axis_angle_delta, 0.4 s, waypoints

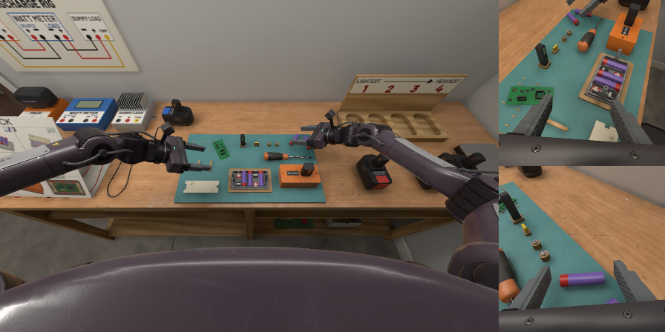R 644 -214 940, 49 70 -53, 82 -57 0, 79. L 472 152 1021, 27 -74 -61, -94 -34 0, 73. Base. Head 0 58. Camera 125 0 1529, 53 0 -85, 0 -100 0

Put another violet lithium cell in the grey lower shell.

right position: 0.3 0.8 -2.2; rotation: 0.05 0.28 0.96 0.6
left position: 0.0 0.0 0.0
base: 0.0 0.0 0.0
head: -0.1 -0.1
